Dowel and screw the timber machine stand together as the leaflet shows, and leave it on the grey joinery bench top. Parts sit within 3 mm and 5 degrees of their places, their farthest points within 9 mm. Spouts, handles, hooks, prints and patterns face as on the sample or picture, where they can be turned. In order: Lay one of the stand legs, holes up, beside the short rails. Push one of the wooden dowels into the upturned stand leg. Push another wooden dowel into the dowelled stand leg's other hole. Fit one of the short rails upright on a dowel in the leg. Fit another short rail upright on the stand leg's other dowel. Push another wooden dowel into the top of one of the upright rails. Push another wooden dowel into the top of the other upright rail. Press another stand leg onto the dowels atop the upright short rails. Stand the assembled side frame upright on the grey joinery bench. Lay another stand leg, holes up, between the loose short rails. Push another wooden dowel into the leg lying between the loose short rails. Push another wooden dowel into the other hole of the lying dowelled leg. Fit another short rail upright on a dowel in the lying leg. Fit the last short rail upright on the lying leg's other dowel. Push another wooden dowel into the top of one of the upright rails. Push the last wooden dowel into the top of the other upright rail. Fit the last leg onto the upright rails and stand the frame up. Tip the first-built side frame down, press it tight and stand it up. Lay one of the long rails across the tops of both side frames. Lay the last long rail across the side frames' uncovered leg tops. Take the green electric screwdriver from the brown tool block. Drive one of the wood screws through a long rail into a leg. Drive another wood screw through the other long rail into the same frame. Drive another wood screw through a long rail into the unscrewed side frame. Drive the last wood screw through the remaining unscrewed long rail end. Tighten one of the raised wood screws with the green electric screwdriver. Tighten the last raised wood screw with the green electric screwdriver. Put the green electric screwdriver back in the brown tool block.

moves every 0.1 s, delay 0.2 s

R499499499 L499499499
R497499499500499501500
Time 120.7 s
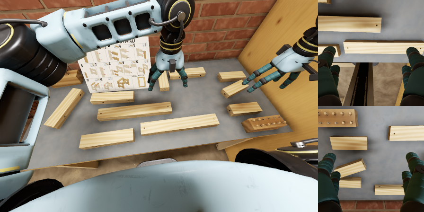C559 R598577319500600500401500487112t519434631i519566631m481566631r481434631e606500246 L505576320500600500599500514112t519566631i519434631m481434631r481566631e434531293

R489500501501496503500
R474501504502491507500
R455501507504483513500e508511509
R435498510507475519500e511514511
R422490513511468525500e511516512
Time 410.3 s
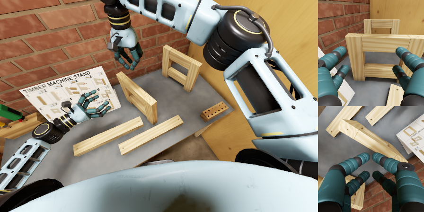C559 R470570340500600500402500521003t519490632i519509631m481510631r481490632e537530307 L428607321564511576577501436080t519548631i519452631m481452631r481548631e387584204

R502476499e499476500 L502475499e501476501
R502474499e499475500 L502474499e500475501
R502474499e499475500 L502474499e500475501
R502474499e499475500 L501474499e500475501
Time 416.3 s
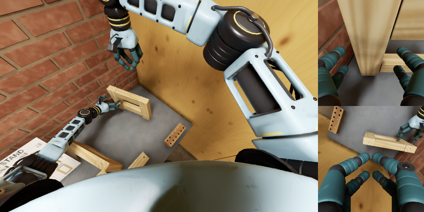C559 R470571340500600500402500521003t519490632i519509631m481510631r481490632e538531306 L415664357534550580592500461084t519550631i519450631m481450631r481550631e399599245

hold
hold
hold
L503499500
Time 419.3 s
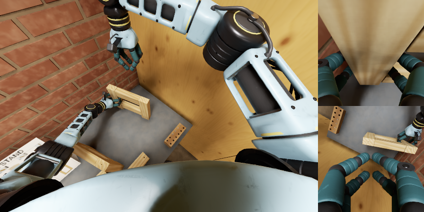C559 R470571339500600500402500521003t519490632i519509631m481510631r481490632e538531306 L418665366533550580592503460056t518537631i519464631m481463631r481535631e406599254

L507461491515511504500t501470492i500539486m500543485r500460485
L508462490517513505500t501469491i500541485m500545483r500459484
L510464489517513505500m500546483r500458484e501507486
L511466488517513505500e502507488
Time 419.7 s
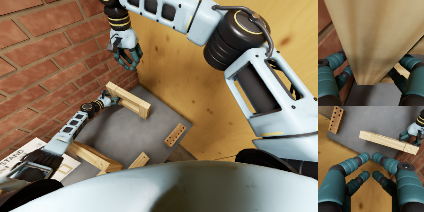C559 R470571339500600500402500521003t519490632i519509631m481510631r481490632e538531306 L420653364538540583586518452056t517537631i519465631m481462631r481535631e402600247

L514468488517513505500m500545483e505507489
L516469487517513505500e506507490
L518471486517512505500e507507492
L519472486517512505500e507506493
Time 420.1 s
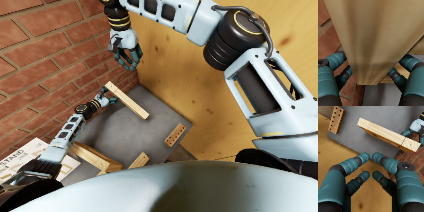C559 R470571339500600500402500521003t519490632i519509631m481510631r481490632e538531306 L425642360548526584574538445056t517537631i519465631m481462631r481535631e403603241

L521474485517512505500e507506495
L523475485516513505500
L525477485516513506500
L526478485516512506500
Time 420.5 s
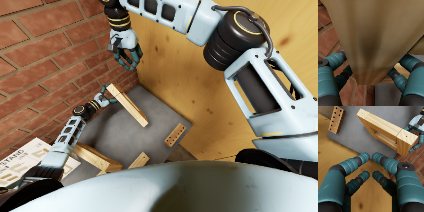C559 R470571339500600500402500521003t519490632i519509631m481510631r481490632e538531306 L431634356559513580561557446056t517537631i519465631m481462631r481535631e405605237

L528481484516512507500
L530483484516512507500
L531486484516513507500
L532489484516513507500
